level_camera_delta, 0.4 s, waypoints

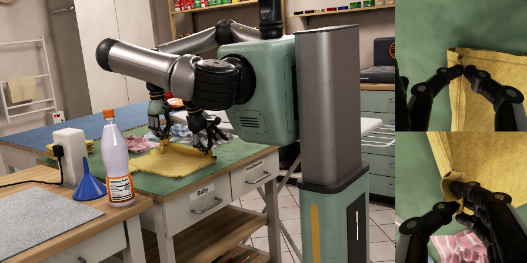R -181 398 1627, 0 100 1, -79 1 -62, 0, tips 0 -10 145, 23 -4 144, 0 7 149, -23 -2 144. L -10 431 1484, 17 97 16, -67 23 -71, 0, tips 0 12 145, 23 -87 142, 0 -4 147, -23 -78 145. Base. Camera 1347, -2 24 97, 99 10 0

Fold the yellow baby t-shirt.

R484509483500523501499t500510495i500500500m500488495r500500500 L492505491505500496500t500487494i500497498m500519490r500500500 B500500500
